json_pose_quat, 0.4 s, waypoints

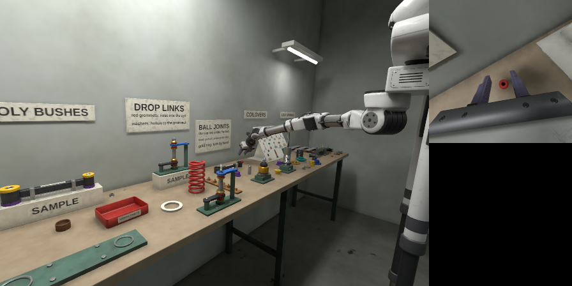R 1033 -251 816, 64 -26 -72, -37 -93 0, 42. Base. Camera 192 983 1119, 67 -73 -15, -74 -68 2
{"arm": {"position": [1.033, -0.251, 0.816], "rotation": [0.071, 0.910, -0.176, 0.368], "gripper": 0.042}, "base": [0.000, 0.000, 0.000]}

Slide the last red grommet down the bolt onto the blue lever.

{"arm": {"position": [1.033, -0.249, 0.758], "rotation": [0.069, 0.912, -0.172, 0.367]}}
